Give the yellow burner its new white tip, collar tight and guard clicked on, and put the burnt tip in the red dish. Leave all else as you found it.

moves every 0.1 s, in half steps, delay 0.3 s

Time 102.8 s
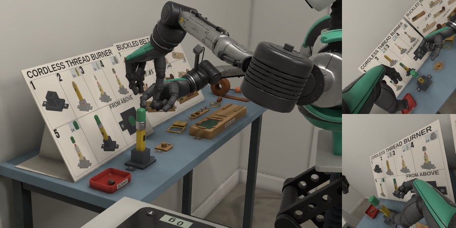C518 R493601576470544415406500533046t515516624i524578626m507577625r490540566l478539560e596586661 L488579531497600500573502432047t514484625i524423626m506422626r490460566l479461560e545545439

hold
hold
hold
hold
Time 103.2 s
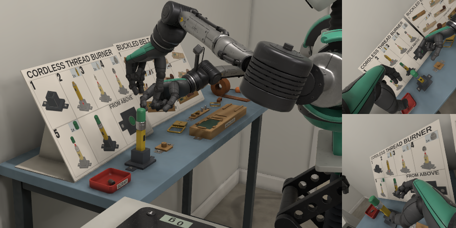C518 R493601576470544415406500533046t515516624i524578626m507577625r490540566l478539560e596586661 L488579531497600500573502432047t514484625i524423626m506422626r490460566l479461560e545545439

hold
hold
hold
hold
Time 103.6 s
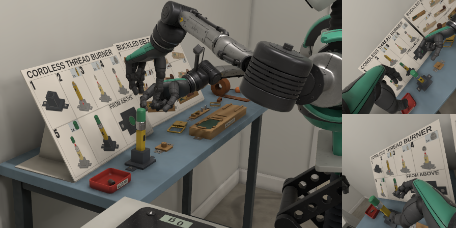C518 R493601576470544415406500533046t515516624i524578626m507577625r490540566l478539560e596586661 L488579531497600500573502432047t514484625i524423626m506422626r490460566l479461560e545545439

done
